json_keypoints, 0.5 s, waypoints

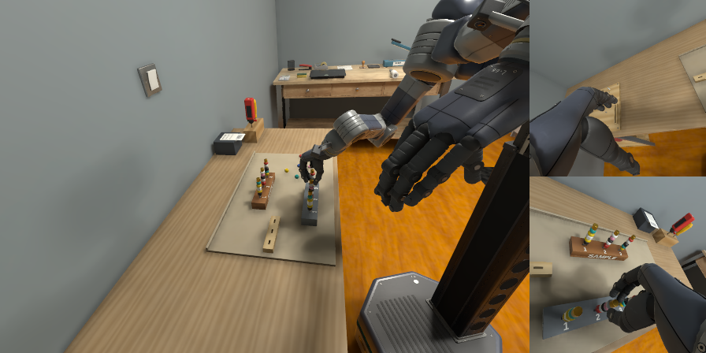R 447 -212 922, 0 1 -100, 51 -86 -1, 17, tips 15 31 124, 24 63 125, 6 63 125, -10 41 62, -22 39 56. L 443 230 1207, 0 0 -100, -100 0 0, 96, tips 15 12 123, 21 -106 124, 4 -106 125, -13 -107 122, -28 -104 102. Base. Camera 669 457 1402, -9 -83 -55, -98 15 -8
{"right": {"points": [447.2, -212.2, 1042.0, 437.5, -195.8, 922.1, 456.3, -227.3, 921.9], "thumb": [15.0, 31.2, 124.2], "index": [24.2, 62.9, 125.3], "middle": [6.4, 62.7, 125.4], "ring": [-10.1, 40.6, 62.5], "little": [-21.6, 39.1, 55.8]}, "left": {"points": [443.0, 229.7, 1326.5, 384.7, 229.8, 1206.7, 500.7, 229.8, 1206.4], "thumb": [15.1, 12.0, 123.1], "index": [21.1, -105.7, 124.2], "middle": [4.0, -106.2, 125.3], "ring": [-12.5, -106.9, 121.5], "little": [-28.1, -104.4, 102.2]}, "base": [0.0, 0.0, 0.000]}

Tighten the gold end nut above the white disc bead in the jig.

{"right": {"points": [447.9, -214.7, 1041.4, 428.2, -209.0, 921.6, 465.0, -220.1, 921.2], "thumb": [15.0, 29.8, 124.2], "index": [23.4, 63.3, 125.2], "middle": [6.2, 63.6, 125.3], "ring": [-10.0, 40.6, 65.1], "little": [-21.6, 39.3, 58.8]}, "left": {"points": [442.7, 229.5, 1326.7, 384.3, 229.7, 1206.9, 500.3, 229.7, 1206.5]}}
